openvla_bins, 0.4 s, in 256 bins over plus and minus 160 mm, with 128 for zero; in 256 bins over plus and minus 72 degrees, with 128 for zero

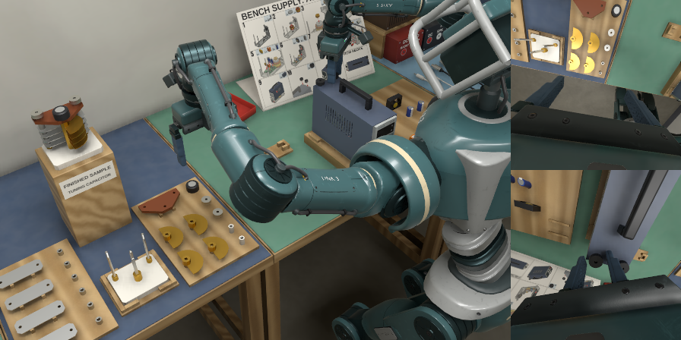R 210 -254 1479, 5 74 67, -43 62 -66, 36. L -98 -47 1148, 4 74 67, 82 -41 40, 110. Base. Camera 1001, -4 -74 -67

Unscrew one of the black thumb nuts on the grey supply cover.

127 128 128 128 128 128 74 128 128 128 128 128 128 255 128 128 128
